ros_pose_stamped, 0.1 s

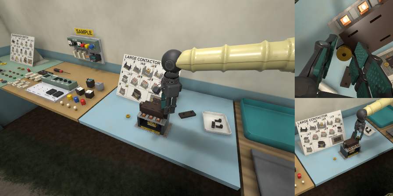R 620 72 159, 1 0 -100, 85 52 0, 34. Base. Camera 133 25 580, 76 23 -60, 29 -96 0
pose: {position: {x: 0.6197, y: 0.0722, z: 0.1593}, orientation: {x: 0.489, y: 0.872, z: -0.001, w: 0.003}}
gripper: {position: 0.0339}
base: {forward: 0.0000, left: 0.0000, turn_left: 0.000}

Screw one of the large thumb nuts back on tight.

pose: {position: {x: 0.6196, y: 0.0723, z: 0.1591}, orientation: {x: 0.289, y: 0.957, z: -0.002, w: 0.002}}
